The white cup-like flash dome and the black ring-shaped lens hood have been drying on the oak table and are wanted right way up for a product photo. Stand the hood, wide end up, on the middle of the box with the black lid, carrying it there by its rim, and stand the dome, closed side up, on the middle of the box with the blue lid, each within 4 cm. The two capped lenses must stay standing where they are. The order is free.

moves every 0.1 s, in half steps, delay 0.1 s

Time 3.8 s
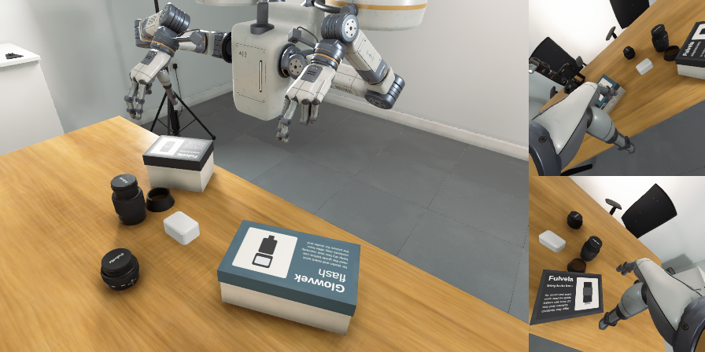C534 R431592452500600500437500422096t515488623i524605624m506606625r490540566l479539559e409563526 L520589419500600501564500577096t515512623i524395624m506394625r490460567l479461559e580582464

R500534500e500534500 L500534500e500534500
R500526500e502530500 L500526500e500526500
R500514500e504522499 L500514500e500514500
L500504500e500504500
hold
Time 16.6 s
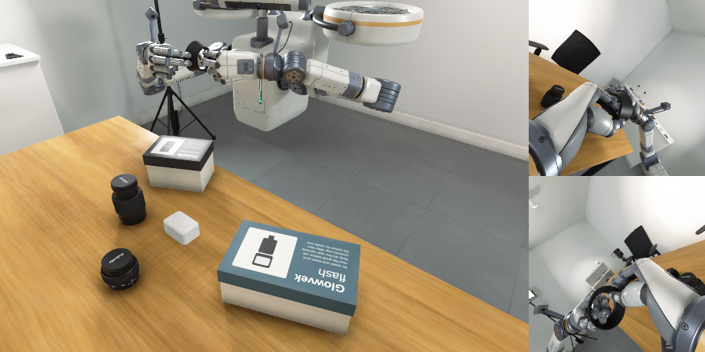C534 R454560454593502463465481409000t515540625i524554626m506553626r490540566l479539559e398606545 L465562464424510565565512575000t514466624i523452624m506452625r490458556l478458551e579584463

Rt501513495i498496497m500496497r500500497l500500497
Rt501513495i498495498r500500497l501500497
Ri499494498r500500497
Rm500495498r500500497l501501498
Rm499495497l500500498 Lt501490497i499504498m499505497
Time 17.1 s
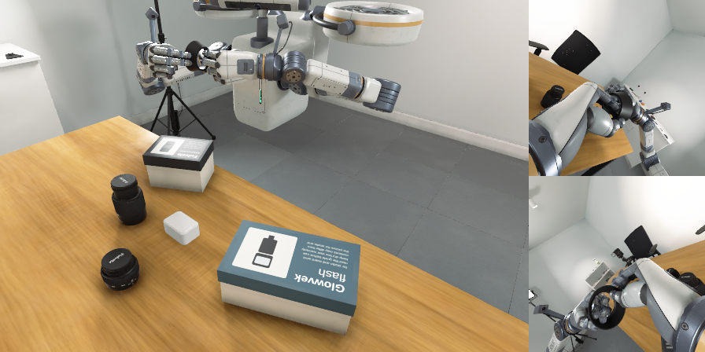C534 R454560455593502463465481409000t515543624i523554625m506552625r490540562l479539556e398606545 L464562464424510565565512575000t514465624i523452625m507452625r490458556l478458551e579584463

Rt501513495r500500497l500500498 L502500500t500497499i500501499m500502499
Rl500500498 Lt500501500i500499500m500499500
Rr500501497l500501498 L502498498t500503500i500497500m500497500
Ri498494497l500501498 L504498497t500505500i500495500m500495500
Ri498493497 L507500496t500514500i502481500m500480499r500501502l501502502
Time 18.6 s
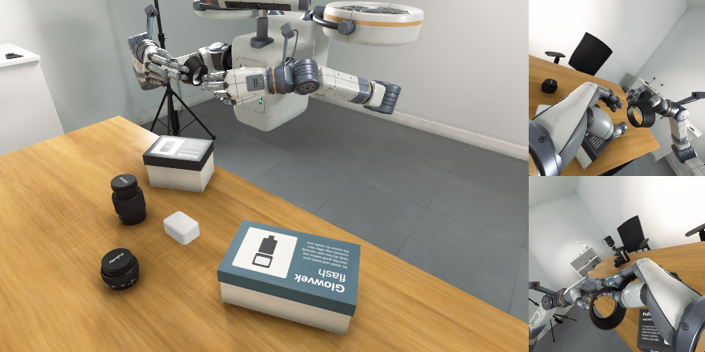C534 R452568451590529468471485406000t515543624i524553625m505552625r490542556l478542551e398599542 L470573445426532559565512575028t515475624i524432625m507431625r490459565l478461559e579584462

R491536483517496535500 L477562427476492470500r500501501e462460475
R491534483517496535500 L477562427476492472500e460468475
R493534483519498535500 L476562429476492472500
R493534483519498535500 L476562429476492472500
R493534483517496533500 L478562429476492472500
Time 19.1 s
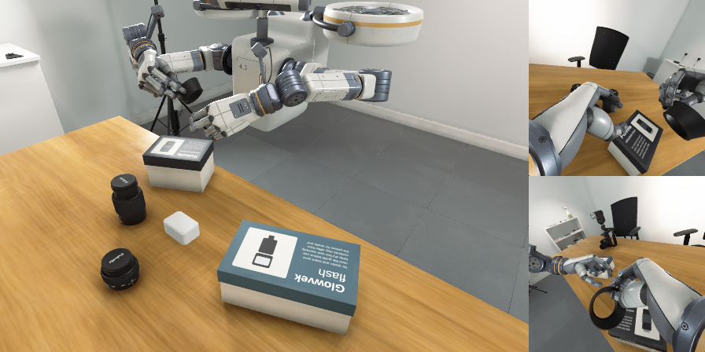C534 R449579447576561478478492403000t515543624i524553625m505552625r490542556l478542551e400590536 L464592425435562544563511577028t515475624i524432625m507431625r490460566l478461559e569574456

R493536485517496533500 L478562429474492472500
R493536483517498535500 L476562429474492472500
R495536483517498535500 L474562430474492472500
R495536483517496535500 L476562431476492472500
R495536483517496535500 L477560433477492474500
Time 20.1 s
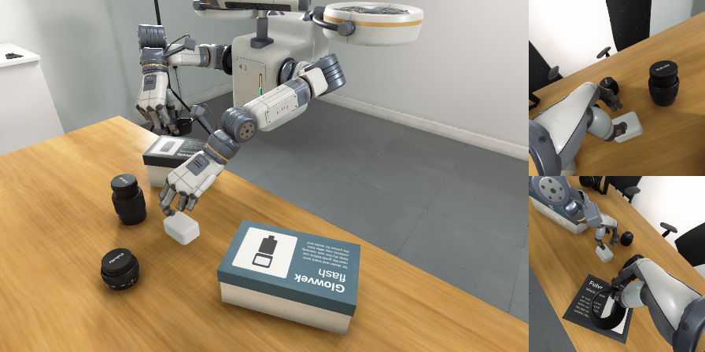C534 R444600439523597509483513402000t515543624i524553625m505552625r490542556l478542551e415575519 L454623391470595507560513579028t515475624i524432625m507431625r490460566l478461559e536566446

R498526488511498522500t502513495i498493497r500501500
R496516493507500515500 L498498500500500500500
R497508496504500507500
L500500500
hold
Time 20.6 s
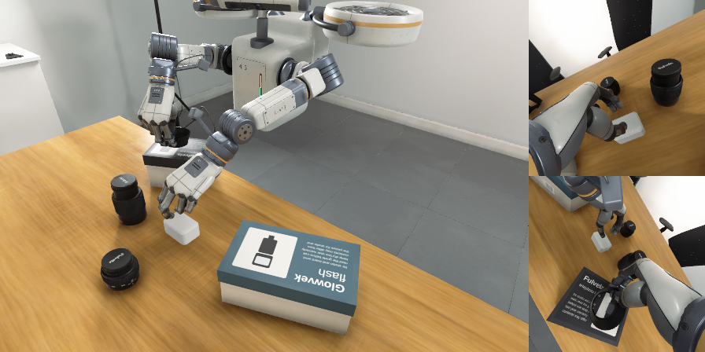C534 R442607437504598519482519403000t515543624i524553625m505552625r490543556l478542551e423573514 L454624390470595507560513579028t515475624i524432625m507431625r490460566l478461559e535566446

hold
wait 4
R500502500 Lt500513500i500487500m500487500
R500506500502500498500 Lt500524500i500475500m500476500
R500510500503500495500 L500500502t500530500i500471500m500471500
R500510498505500495500 Lt500521500
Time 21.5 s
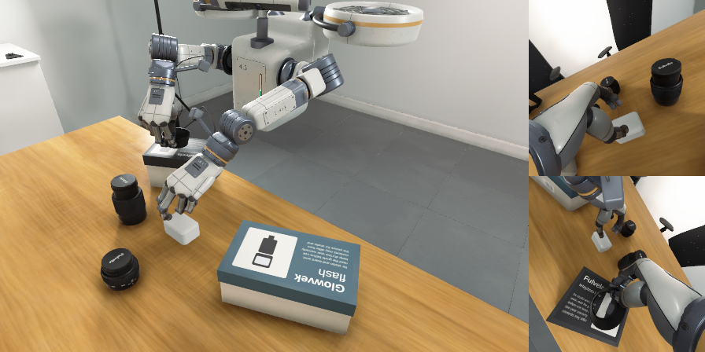C534 R442607437504598519482519403000t515543624i524553625m505552625r490543556l478542551e423573514 L454624390470595507560513579041t515481624i524425626m507425626r490460566l478461559e535566446

R500510498505500495500e504494501
R500510500503500495500e500490502
R498508500502500498500e498496502
R500508500e500498500
R500508500e498498502
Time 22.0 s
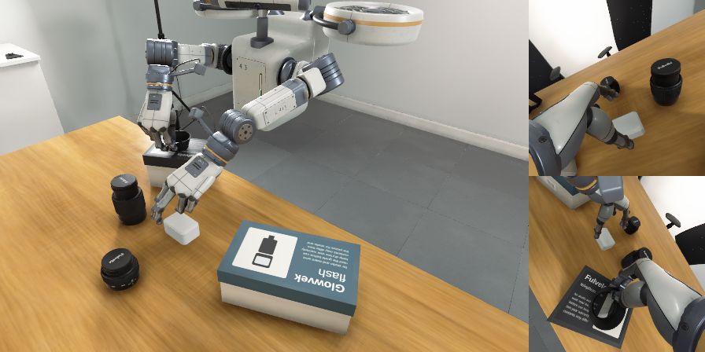C534 R442610437508597522483523404000t515543624i524553625m505552625r490543556l478542551e423572514 L454624391470595507560513579092t515507624i524400626m507400625r490460566l478461559e535566446

R500508500e498496502
R500510500e498500500
R500500500e500502500 L500500500
hold
hold
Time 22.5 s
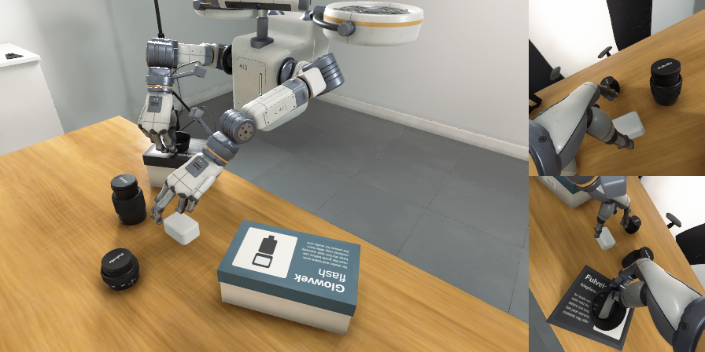C534 R442611437508597522483523404000t515542624i524552625m505552624r490543556l478542551e423572514 L454624391470595507560513579092t515507624i524400626m507400625r490460566l478461559e535566446

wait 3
R500500500t501508497i499496498m500497499
R500498500t500501500i500499500m500499500
R500496498t500498500i500502500m500502500
R500494498t500496500i500504500m500504500
R500488500t500491500i501508500m500508500r500499501l500499501
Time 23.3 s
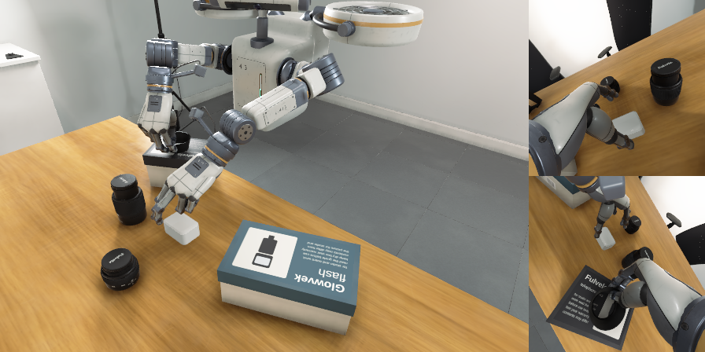C534 R442611437508597522483523404000t515541624i524553625m505553625r490543556l478542551e424572514 L454624391470595507560513579092t515507624i524400626m507400625r490460566l478461559e535566446

R500478502t500484500i500515500m500514500r500498504
R503456504t500487500i500512500r500499503l501498505e513470504
R505434507i499507501r500499507l501499503e519456504
R514420518t500498500m501502501l501499506
R519420525
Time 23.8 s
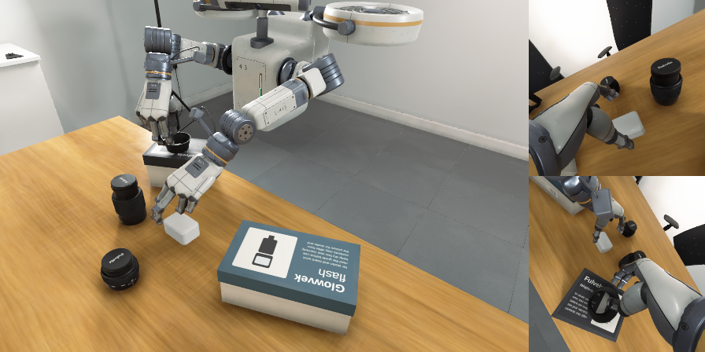C534 R443601438508597522483523404027t515526624i524569625m505568625r490541560l478540554e426566514 L454624391470595507560513579092t515507624i524400626m507400625r490460566l478461559e535566446

R519432523r500500502l501499504
R516452517r500500502l500500502
R508478511l500500501
R503494504
hold
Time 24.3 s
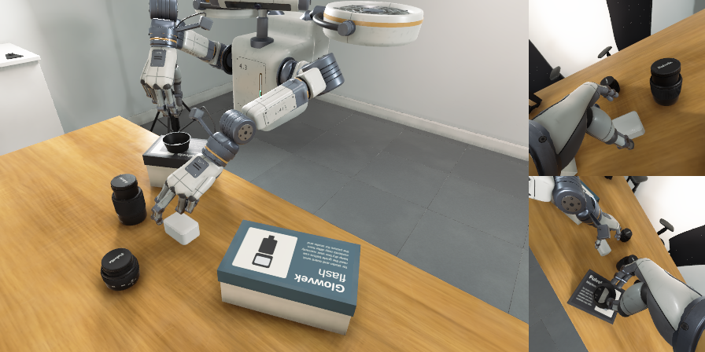C534 R447586442508597522483523404028t515525624i524569626m506568626r490541566l478539559e429558516 L454624391470595507560513579092t515507624i524400626m507400625r490460566l478461559e535566446

hold
L500506500t500495500i500504500m500505500
L502514500
L502524500t500495500i500504500m500505500
L502530498t500496500i500504500m500505500
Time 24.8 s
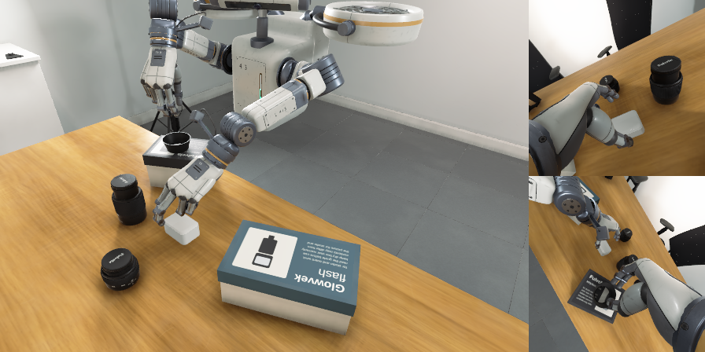C534 R447586443508597522483524404028t515525624i524569626m506568626r490541566l478539559e429558516 L454626391470595507560513579083t515502624i524404626m507404625r490460566l478461559e535566446

L502536498t500495500i500504500m500505500
L502534500i500504500m500505500
L502532500t500496500i500504500m500505500
R500500500500500498500 L500526500t500496500i500504500m500505500
L500520500t500496500i500504500m500505500
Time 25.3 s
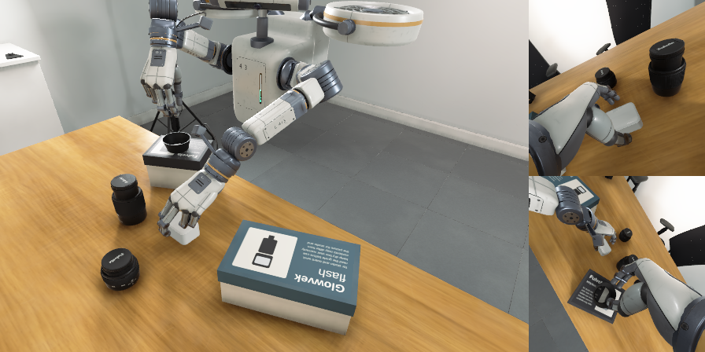C534 R447586443508597522483524404028t515525624i524569626m506568626r490541566l478539559e429558516 L455634390470595507560513579072t515497624i524409626m507411625r490460566l478461559e535570445

L500512500t500496500i500504500m500505500
Lt500496500i500504500m500505500
Lt500496500i500504500m500505500
Lt500496500i500504500m500505500
Lt500496500i500504500m500505500
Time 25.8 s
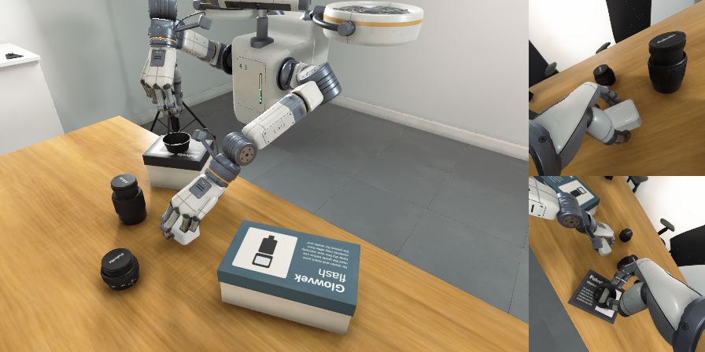C534 R447586443509597522483524404028t515525624i524569626m506568626r490541566l478539559e429558516 L455637390470595507560513579058t515490624i523416626m506419625r490460566l478461559e534571445

Lt500496500i500505500m500505500
Lt500496500i500505500m500505500
Lt500501500i500505500m500501500
Li500505500
Li500506500
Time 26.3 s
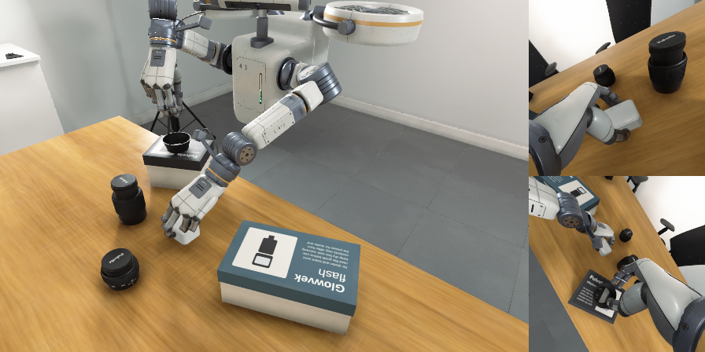C534 R447586443509597522483524404028t515525624i524569626m506568626r490541566l478539559e429558516 L455637390470595507560513579050t516488625i523423626m506424626r490460566l478461559e534571445

Lt500498500i500501500m500501500
Lt500493499i500501499m500503499r500500499
Lt500488499i500503499m500505499r500500497l501500498
Lt500487499i499506499m500506498
Lr500500497l501499497
Lt501488499i499507499m500507498r500500497
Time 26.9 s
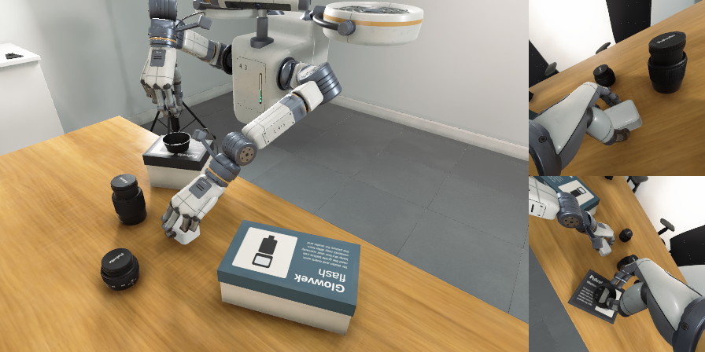C534 R447586443509597522483524404028t515525624i524569626m506568626r490541566l478539559e429558516 L455637390470595507560513579048t515487624i524425625m507425625r490460564l479461558e534571445

Ll501500498
Lt501487499r500500497l500500498
hold
Lr500499497l500500498
hold
L500492500m499506499r500499498l500499498
L502480500500498500500
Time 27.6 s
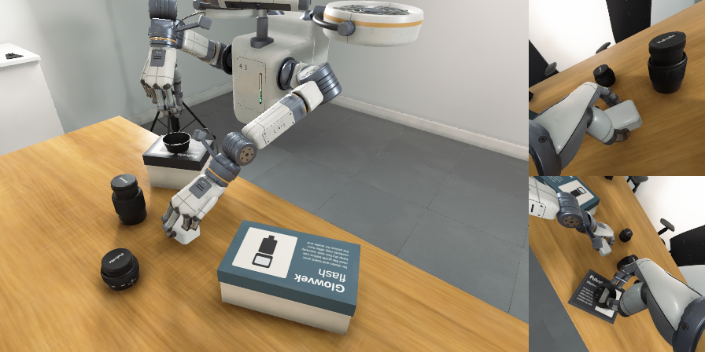C534 R447586443509597522483524404028t515525624i524569626m506568626r490541566l478539559e429558516 L455637390470595507560513579047t515487624i523425625m507425625r490459558l479460553e534571445

L511462494500496500500
L524448485500492500500r500499499l500499499
L540436476500486500500
L553430469500482500500
L562430463500478500500r500499499
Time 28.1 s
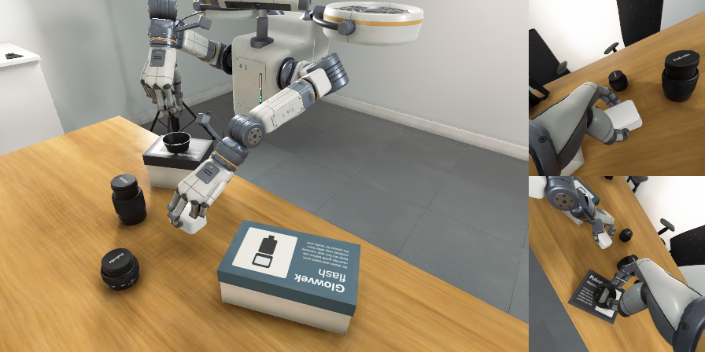C534 R447586443509597522483524404028t515525624i524569626m506568626r490541566l478539559e429558516 L461624386470595504553513584047t515487624i523425625m506425625r490458557l478458551e538566447

L566428461500476500500
L568428460500476500500
L568428460500478500500
L568442460500478500500
L569458458500476500500
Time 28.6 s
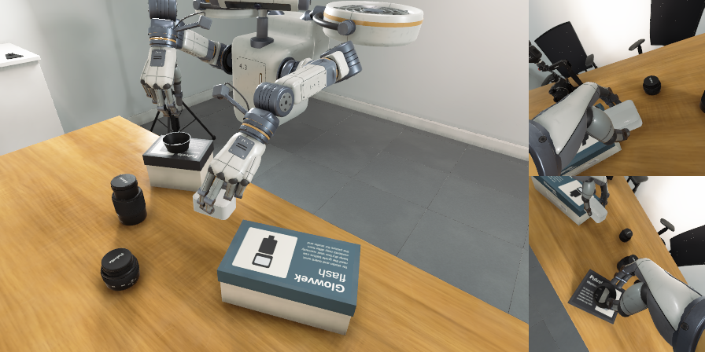C534 R447586443509597522483524404028t515525624i524569626m506568626r490541566l478539559e429558516 L479605375469595498534514593047t515487624i523425625m506425625r490458556l478458551e546560451

L575482455500472500500
L580504452500472500500
L582522449500472500500
L582532449500470498500
L578534452500472498500
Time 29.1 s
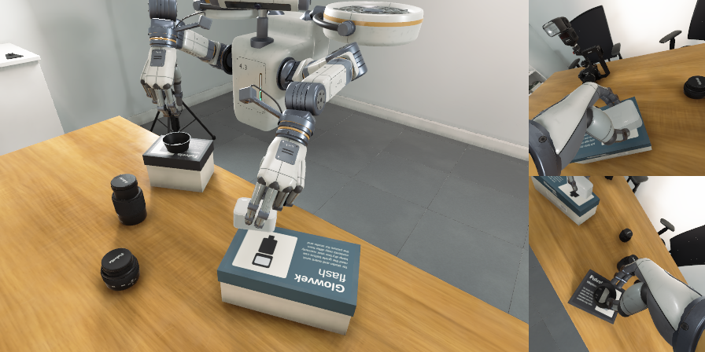C534 R447586443509597522483523404028t515525624i524569626m506568626r490541566l478539559e429558516 L500604362471595490510513599047t515487624i523425625m506425625r490458556l478458551e549561451

L569530456498476500500
L554522465498480500500
L533512479500488500500
L515506491500494500500
hold
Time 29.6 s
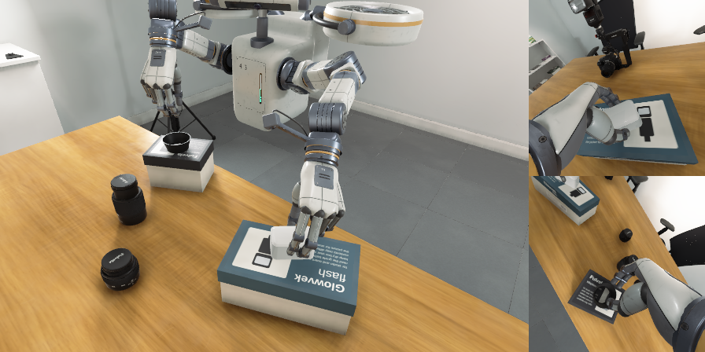C534 R447586443509597522483523404028t515525624i524569626m506568626r490541566l478539559e429558516 L515610353473595485492513599047t515487624i523425625m506425625r490458556l478458551e549565449

L500500500
hold
L500500500
L500504500
L500506500
L500508500
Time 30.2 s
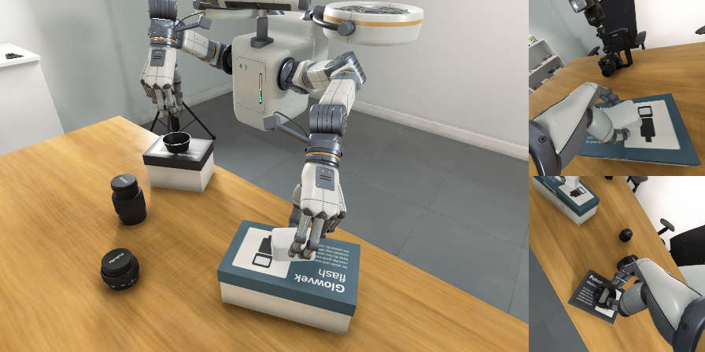C534 R447586443509597522483523404028t515525624i524569626m506568626r490541566l478539559e429558516 L515611353473595485491513599047t515487624i523425625m506425625r490458556l478458551e549566449

L500508500
L500510500
L500510500
L500508500
L500508500
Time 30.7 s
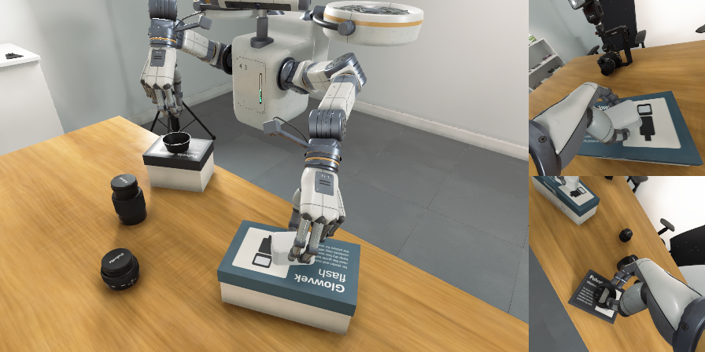C534 R447586443509597522483524404028t515525624i524569626m506568626r490541566l478539559e429558516 L515613353473595485491513599047t515487624i523425625m506425625r490458556l478458551e549566449

L500510500
L500510500
L500500500
hold
hold
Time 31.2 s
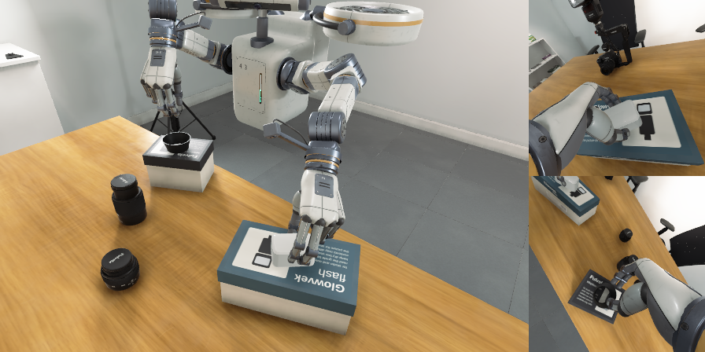C534 R447586443509597522483523404028t515525624i524569626m506568626r490541566l478539559e429558516 L515614353473595485491513599047t515487624i523425625m506425625r490458556l478458551e549567449

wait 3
L500498500t500489499i500505499m500505499
Lt500496500i500502500m500502500
L500498500t500501500i500499500m500499500
L500496500t500503500i500497500m500497500
L500488500t500504500i500495500m500495500
L500476500t500513500i500485500m500484500r500500503l501502502
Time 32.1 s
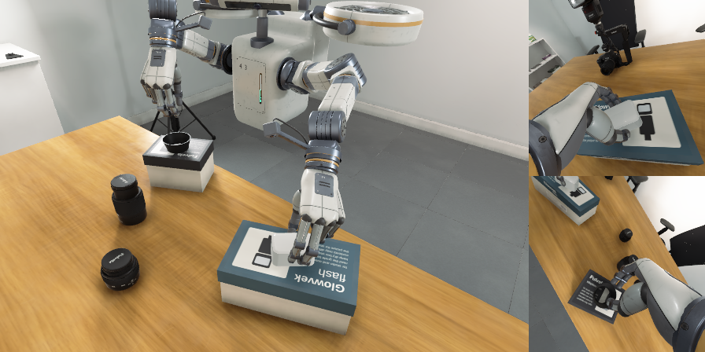C534 R447586443509597522483524404028t515525624i524569626m506568626r490541566l478539559e429558516 L515614353473595485491513599052t515490625i523423625m506423625r490458556l478458551e549567449

L503454504t500508500m500486500r500501504l500501503
L506434509r500503504l501502505
L514418518r500501505l500501504
L521416524
L521436524r500500504l500500502
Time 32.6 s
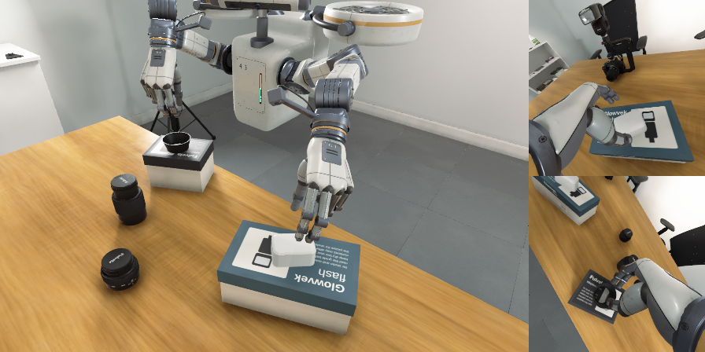C534 R447586443509597522483524404028t515525624i524569626m506568626r490541566l478539559e429558516 L516600355473595485492514599074t515498625i523409625m506408625r490460561l479460556e550562451

L516456519
L508478511t500499500l500500502
L503494504r500500501
hold
Ll501500501
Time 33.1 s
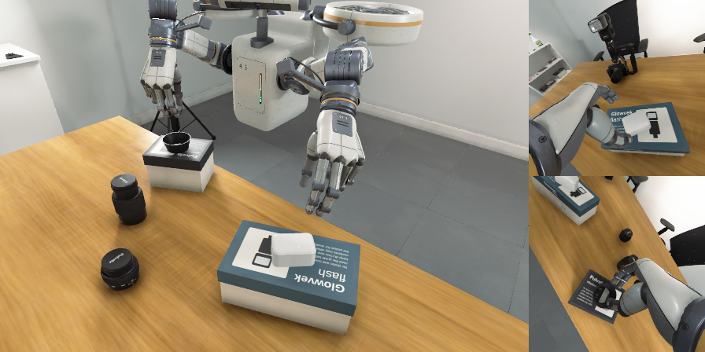C534 R447586443509597522483524404028t515525624i524569626m506568626r490541566l478539559e429558516 L520589359473595485492514599074t515498624i523409625m506408625r490460565l478460559e553558454

hold
hold
hold
hold
hold
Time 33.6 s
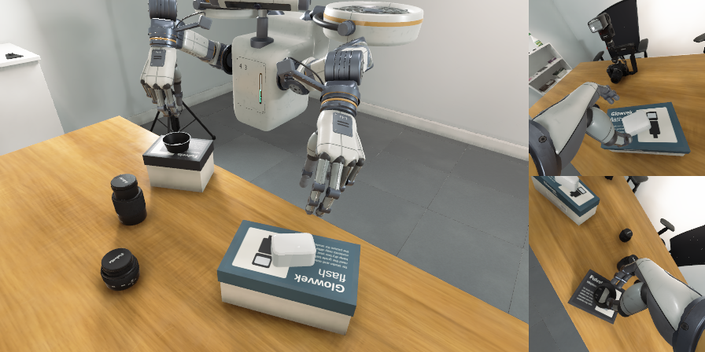C534 R447586443509597522483524404028t515525624i524569626m506568626r490541566l478539559e429558516 L520589359473595485492513599074t515498624i523409625m506408625r490460566l479461560e553558454

hold
hold
hold
hold
hold
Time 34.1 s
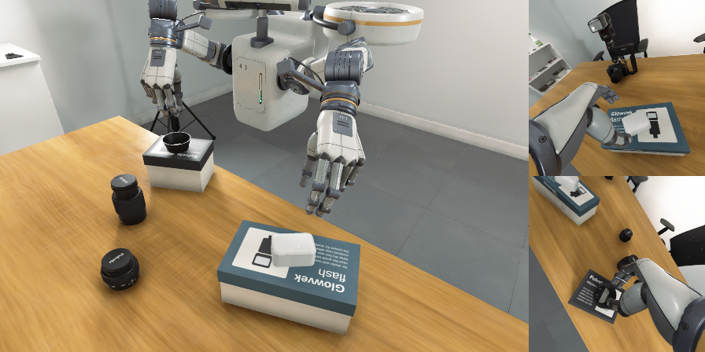C534 R447586443509597522483524404028t515525624i524569626m506568626r490541566l478539559e429558516 L520589359473595485492513599074t515498624i523409625m506408625r490460566l479461560e553558454

done
